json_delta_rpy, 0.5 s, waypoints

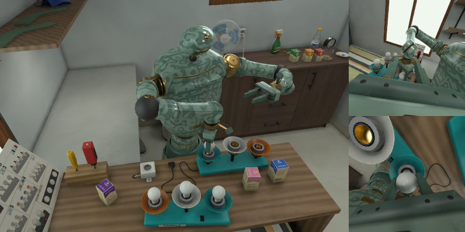R 386 -84 150, 0 0 -100, 68 -74 0, 49. L 401 108 366, 1 -100 0, -100 -1 0, 42. Base. Camera 1027 -581 949, -71 35 -61, 47 88 -3

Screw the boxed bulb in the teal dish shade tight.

{"right": {"position": {"x": 0.1, "y": 0.8, "z": 0.3}, "rotation": {"roll": 0.0, "pitch": -0.3, "yaw": -60.8}, "grip": 0.39}, "left": {"position": {"x": 0.1, "y": 0.1, "z": -0.1}}, "base": {"forward": 0.0, "left": 0.1, "turn_left": 0.0}}
